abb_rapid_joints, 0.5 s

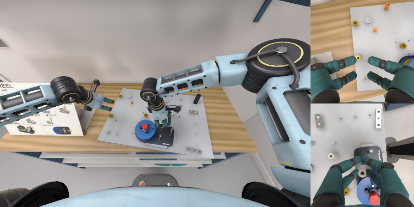R joints 107 10 -116 101 -74 84 98, 376 -50 116, -8 -31 -95, -97 25 0, 0, tips 19 -8 129, 19 4 128, -19 15 130, -19 -15 131. L joints 99 78 -106 128 -109 63 -51, 464 265 145, 41 -11 -90, -25 -97 0, 21, tips 19 18 109, 19 -18 109, -19 -19 109, -19 19 109. Torso joints 749. Base. Head 0 52. Camera 129 2 582, 62 0 -78, 0 -100 0
T_ROB_R: MoveAbsJ [107.4,9.9,-115.9,101.1,-73.6,83.5,97.9], vmax, fine, tool0;
T_ROB_R: g_MoveTo 0.0;
T_ROB_R: Set_thumb [18.7,-8.1,128.9];
T_ROB_R: Set_index [18.6,4.5,128.1];
T_ROB_R: Set_middle [-18.6,15.0,130.3];
T_ROB_R: Set_ring [-18.6,-14.9,130.5];
T_ROB_L: MoveAbsJ [98.7,78.5,-105.6,128.0,-109.0,63.0,-50.5], vmax, fine, tool0;
T_ROB_L: g_MoveTo 20.5;
T_ROB_L: Set_thumb [18.5,18.2,108.9];
T_ROB_L: Set_index [18.6,-18.5,109.2];
T_ROB_L: Set_middle [-18.6,-19.0,108.9];
T_ROB_L: Set_ring [-18.6,18.6,109.0];
Set_torso [748.6];
Set_base [0.0,0.0,0.0];
Set_head [0.1,51.5];

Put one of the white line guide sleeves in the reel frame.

T_ROB_R: MoveAbsJ [106.0,9.3,-117.0,100.6,-74.9,82.2,98.1], vmax, fine, tool0;
T_ROB_R: Set_thumb [18.7,-5.3,127.6];
T_ROB_R: Set_index [18.6,0.7,125.8];
T_ROB_R: Set_middle [-18.6,3.7,125.5];
T_ROB_R: Set_ring [-18.6,-3.6,125.8];
T_ROB_L: g_MoveTo 20.6;
T_ROB_L: Set_index [18.6,-18.6,108.6];
T_ROB_L: Set_middle [-18.6,-19.0,108.8];
T_ROB_L: Set_ring [-18.6,18.5,109.1];
Set_base [0.0,0.1,0.0];
